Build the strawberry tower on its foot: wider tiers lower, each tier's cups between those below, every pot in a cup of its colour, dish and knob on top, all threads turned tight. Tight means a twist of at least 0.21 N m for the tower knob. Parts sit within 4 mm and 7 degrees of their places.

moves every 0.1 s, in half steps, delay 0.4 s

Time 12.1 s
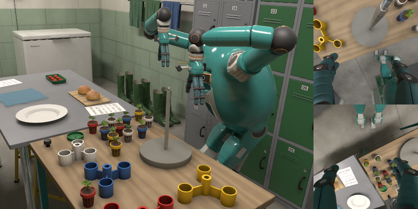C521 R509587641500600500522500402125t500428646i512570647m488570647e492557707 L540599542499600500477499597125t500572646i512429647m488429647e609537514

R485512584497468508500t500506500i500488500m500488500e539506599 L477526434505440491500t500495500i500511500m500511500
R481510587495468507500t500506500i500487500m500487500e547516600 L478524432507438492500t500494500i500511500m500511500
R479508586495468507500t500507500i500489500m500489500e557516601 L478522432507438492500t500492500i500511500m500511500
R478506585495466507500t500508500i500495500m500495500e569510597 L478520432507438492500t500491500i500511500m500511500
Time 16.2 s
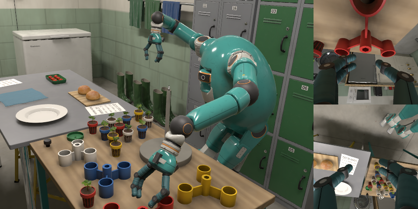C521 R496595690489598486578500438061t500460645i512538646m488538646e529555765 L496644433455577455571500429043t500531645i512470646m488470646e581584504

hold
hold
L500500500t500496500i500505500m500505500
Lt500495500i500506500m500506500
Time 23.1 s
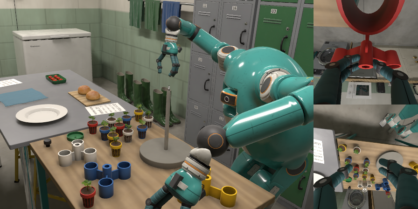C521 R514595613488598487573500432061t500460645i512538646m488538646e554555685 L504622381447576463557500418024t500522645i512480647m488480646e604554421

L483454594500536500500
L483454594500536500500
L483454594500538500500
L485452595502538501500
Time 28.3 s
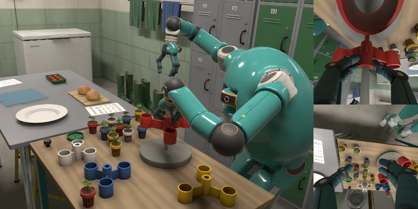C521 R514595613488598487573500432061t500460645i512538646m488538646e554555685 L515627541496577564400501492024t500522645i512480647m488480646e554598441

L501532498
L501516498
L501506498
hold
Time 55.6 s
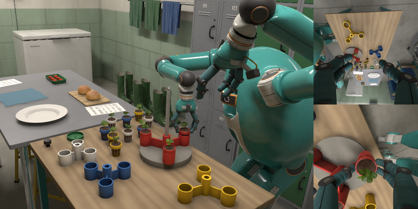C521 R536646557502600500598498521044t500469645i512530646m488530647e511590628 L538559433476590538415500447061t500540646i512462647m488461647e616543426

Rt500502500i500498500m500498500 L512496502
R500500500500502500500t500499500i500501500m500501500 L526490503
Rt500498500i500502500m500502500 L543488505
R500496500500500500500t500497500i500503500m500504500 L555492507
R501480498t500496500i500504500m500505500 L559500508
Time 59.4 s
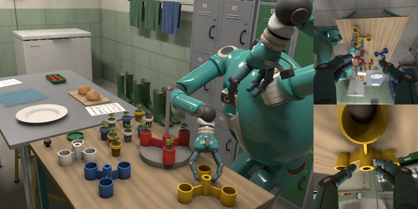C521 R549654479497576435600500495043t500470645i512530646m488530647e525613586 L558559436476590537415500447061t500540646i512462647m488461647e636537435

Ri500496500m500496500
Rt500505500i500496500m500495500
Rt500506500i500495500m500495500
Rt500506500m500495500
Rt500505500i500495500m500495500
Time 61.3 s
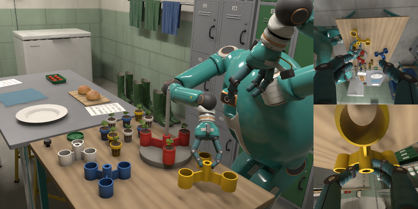C521 R549640484497576435600500496025t500480645i512521646m488521646e522608588 L558559436476590538415500447061t500540646i512462647m488461647e636537435

R488408555500496500500
R486410557500496500500
R483410558500496500500
R477412558500494500500
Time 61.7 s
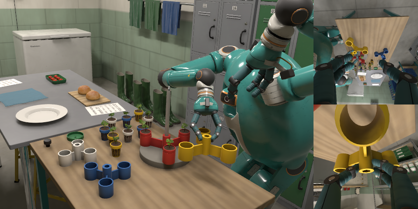C521 R549620495500576435600500499025t500480645i512521646m488521646e515597595 L558559436476590538415500447061t500540646i512462647m488461647e636537435

R474414559
R469418561501496498500
R465418562500496500500
R459422562500496500500
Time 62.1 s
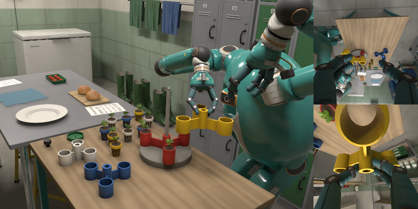C521 R545600508501576435600500502025t500480645i512521646m488521646e511586604 L558559436476590538415500447061t500540646i512462647m488461647e636537435

R453428564500496500500
R446438566500496500500
R438448567502496501500
R433468563500496500500
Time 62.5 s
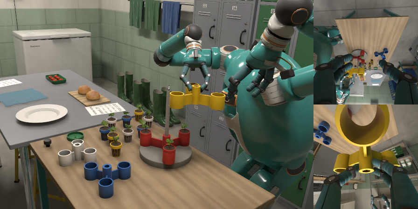C521 R537580523503576435600500505025t500480645i512521646m488521646e509574619 L558559436476590538415500447061t500540646i512462647m488461647e636537435

R433490555500496500500
R446510538
R464518523
R483514511500500500500
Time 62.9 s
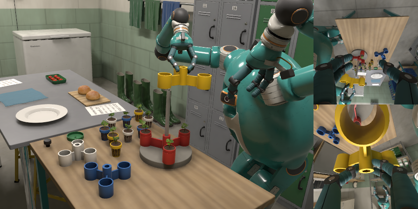C521 R526569536505576436600500508025t500480645i512521646m488521646e510571628 L558559436476590538415500447061t500540646i512462647m488461647e636538435

R494504504
hold
R500500500
hold
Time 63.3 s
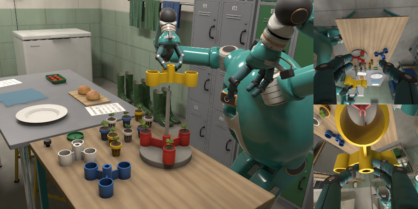C521 R516571543506577436600500509025t500480645i512521646m488521646e512575636 L558559436476590538415500447061t500540646i512462647m488461647e636538435

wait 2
R499512497503498499500
R499526496504498499500
R499532496
R501532498
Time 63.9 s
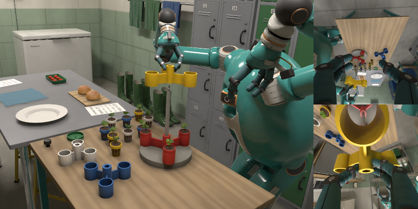C521 R515572543506576436600500509025t500480645i512521646m488521646e512576637 L558559436476590537415500447061t500540646i512462647m488461647e636537435

R502534501
R499536502
R499538502
R500546500
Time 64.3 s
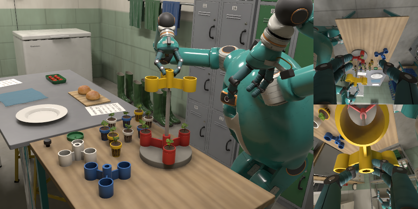C521 R515577543507578437599500510025t500480645i512521646m488521646e512578637 L558559436476590537415500447061t500540646i512462647m488461647e636537435

R500564500
R500580500
R499592502
R500600500
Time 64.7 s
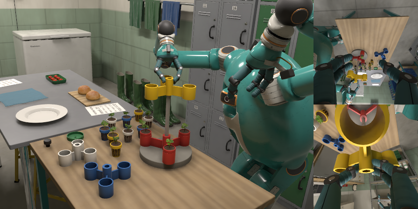C521 R515587543507578437599500510025t500480645i512521646m488521646e513586640 L558559436476590537415500447061t500540646i512462647m488461647e636537435

R500600500
R500598500
R500586500
R500570500
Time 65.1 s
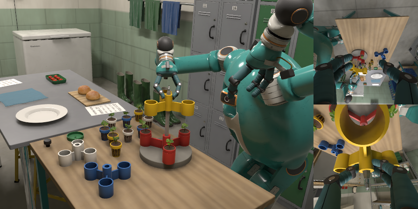C521 R515604543507578437599499511025t500480645i512521646m488522646e516595643 L558559436476590537415500447061t500540646i512462647m488461647e636537435

R500552500
R500536500
R500518500
hold
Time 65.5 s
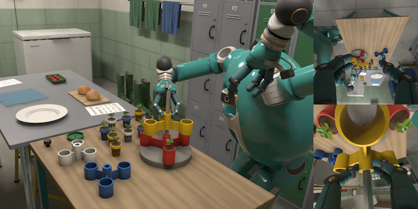C521 R515624543507578437599499511025t500480645i512521646m488522646e522607647 L558559436476590537415500447061t500540646i512462647m488461647e636537435

R500500500
hold
hold
Rt500508498i500493498m500493498 L491516507
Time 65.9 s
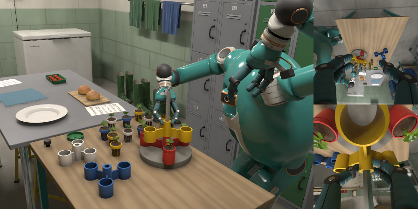C521 R515630543507577437599499511025t500480645i512521646m488522646e525612648 L558559436476590537415500447061t500540646i512462647m488461647e636537435

Rt500501500i500499500m500499500 L481534517
Rt500499500i500502500m500501500 L471556521e498510493
R499498502t500498500i500503500m500503500 L463576525
R498486512502502501500t500497500i500504500m500504500 L460590528
R494472528504504501500t500491500i500507500m500508500 L459596532
R482468551508508501500t500483500i500515500m500515500 L459596536
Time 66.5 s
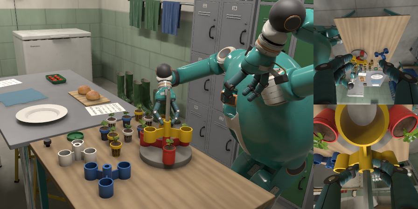C521 R515630543507578437599499511027t500479646i512522647m488523647e525612648 L555564438476590537415500447061t500540646i512462647m488461647e636538435

R466470571515512499500i500512500m500512500 L459596538
R457478584520516499500 L460596539
R451486593522518499500 L464596540e461516479
R452494597523518500500 L471592538
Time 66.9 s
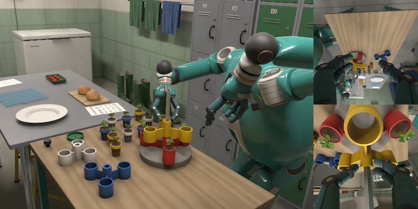C521 R513626549504580440600500507045t500469646i512531647m488531647e525607652 L545587446477590538415500447061t500540646i512461647m488461647e633539432

R452500597522518499500i500501500 L476584532
R454506598522518497500 L484568522
R456510599522520497500 L491548514
R458514598522520497500 L496524505
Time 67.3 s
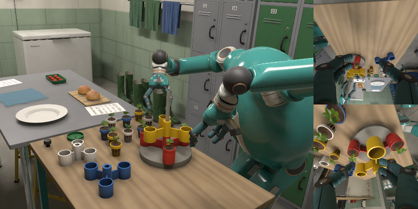C521 R504622567499587451600499496061t500460646i512538647m488538647e526600660 L537606453477590538415500447061t500540646i512461647m488461647e626541429

R460518598523518496500 L497508501
R462522599521518495500
R465526598521518495500
R468530599522518493500
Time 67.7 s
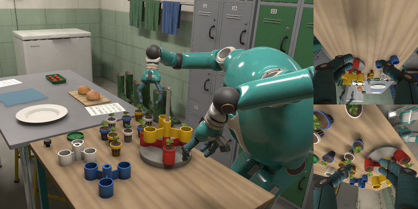C521 R494624589494594466598500481061t500460646i512539647m488538647e532592670 L534619457476590537415500447061t500540646i512461647m488461647e619544426

R471532598522518493500
R475534593520518492500
R480534584517516493500
R487528565515512495500
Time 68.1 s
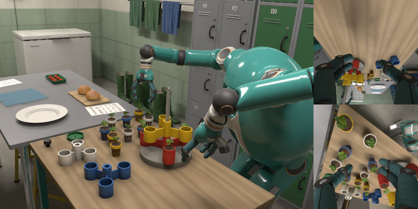C521 R486629611494598482595500468061t500460646i512539647m488539647e536588675 L534619458476590537415500447061t500540646i512461647m488461647e618544426

R493520544510510495500
R496510522
hold
R500500500
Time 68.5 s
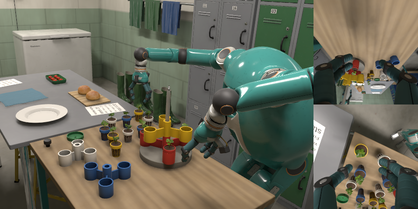C521 R481637631499600497590500456061t500460646i512539647m488539647e539587678 L534619457476590537415500447061t500540646i512461647m488461647e618544426

hold
hold
R498522499t500502500i500498500m500498500
R498544499502500501500t500508499i500494499m500494499
R497560501t500504500i500497500m500497500
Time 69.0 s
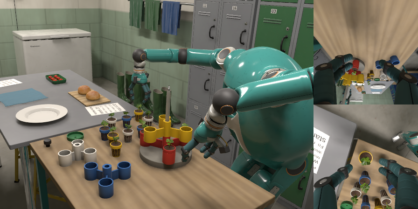C521 R480638635500600500588500453061t500460646i512539647m488539647e540587679 L534619457476590537415500447061t500540646i512461647m488461647e618544426

R498564499t500510498i500492499m500492499e504520499
R500556500t500498500i500501500m500501500
R500540500
R500520500
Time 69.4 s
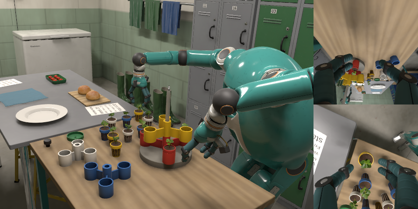C521 R480645635500600501588500453054t500464645i512535646m488535646e540589679 L534619457476590537415500447061t500540646i512461647m488461647e618544426

R500506500
R500500500
hold
Rt500504500i500496500m500496500
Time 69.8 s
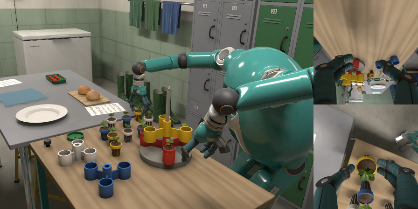C521 R480655635500600501588500453053t500465645i512535646m488535646e540593678 L534619457476590537415500447061t500540646i512461647m488461647e618544426

Rm500495500
Rt500505500i500495500
Rt500504500i500496500m500495500
Rt500505500i500495500m500495500
Rt500499500m500501500
Rt500501500i500499500m500499500
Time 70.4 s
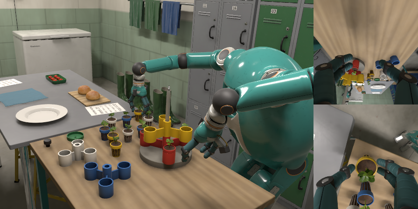C521 R480656635500600500588500453049t500467645i512533646m488532646e540593678 L534619457476590537415500447061t500540646i512461647m488461647e618544426

Rt500505499i500498499m500496499
Rt500510498i500496499m500493499
Rt500510498i500494499
R500498500m500493499
R501482498i500493499m500492499
R501462496
R509440482500496500500
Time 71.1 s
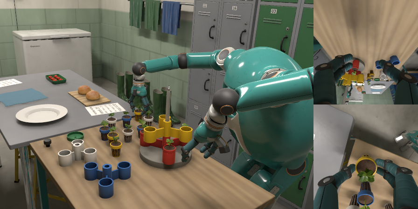C521 R480656635500600500588500453044t500469645i512530646m488531647e540593678 L534619457476590537415500447061t500540646i512461647m488461647e618544426

R515426465500492500500
R522418451500490500500
R526416441500488500500
R528420434501488498500
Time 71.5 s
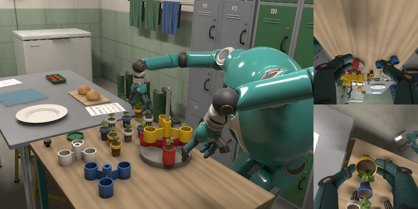C521 R480650635500600500589500454044t500469645i512529646m488530647e540592678 L534619457476590537415500447061t500540646i512461647m488461647e618544426

R530424428499488497500e469470474
R534430425498488499500e469450474
R537436422500488500500e467446469
R539444416500490500500e465452462
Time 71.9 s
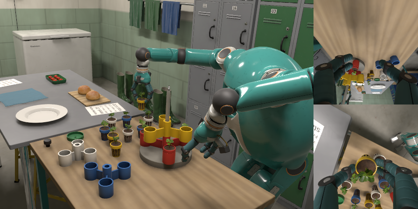C521 R485632623499600501592501461044t500469645i512529646m488530647e537586677 L534619457476590537415500447061t500540646i512461647m488461647e618544426

R538450412500490500500e462454452
R542462409498488499500e461460443
R545474406499488497500e460468439
R545486404500488500500e462472435
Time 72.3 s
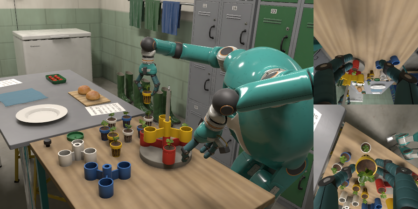C521 R493618606500600501595501469044t500469645i512529646m488530647e530577670 L534619457476590537415500447061t500540646i512461647m488461647e618544426

R545500404500490500500e461486424
R541512411498490499500
R537522422498490499500
R530522441498492499500
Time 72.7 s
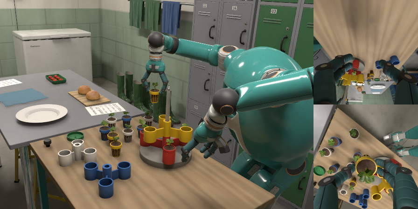C521 R502610586500600500597500477044t500469645i512529646m488530647e521568658 L534619457476590537415500447061t500540646i512461647m488461647e618544426

R521518459
R510512478500498500500
hold
hold
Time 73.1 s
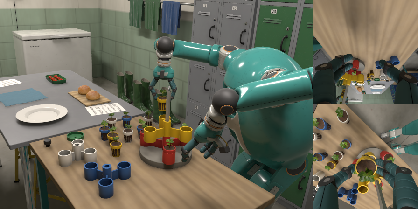C521 R512614567500600500599500485044t500469645i512529646m488530647e513569640 L534619457476590537415500447061t500540646i512461647m488461647e618544426

hold
hold
R501518503498500499500
R501538504
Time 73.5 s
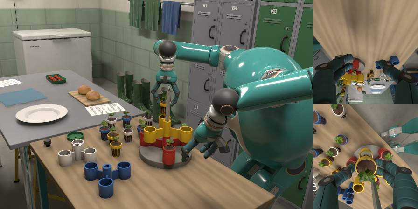C521 R513615564500600500599500486044t500469645i512529646m488530647e512570637 L534619457476590537415500447061t500540646i512461647m488461647e618544426

R501550504
R499554502
R500546500
R500532500
